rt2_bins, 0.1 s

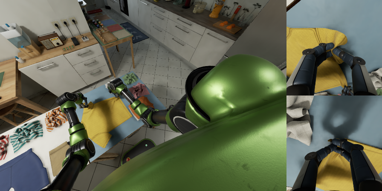R 635 -108 856, 1 0 -100, -92 -40 -1, 0, tips 0 -2 141, 12 3 144, -12 4 144. L 686 154 878, 1 -1 -100, 84 -54 1, 0, tips 0 5 141, 12 -9 145, -12 -8 145. Base. Camera 92 -39 1637, 43 -31 -85, -58 -82 0

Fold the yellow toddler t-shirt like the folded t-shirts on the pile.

0 126 128 129 128 125 128 255 128 128 128 128 128 128 128 128 128 123 128 133 127 126 130 255 128 128 128 128 128 128 128 128 128 128 128 128
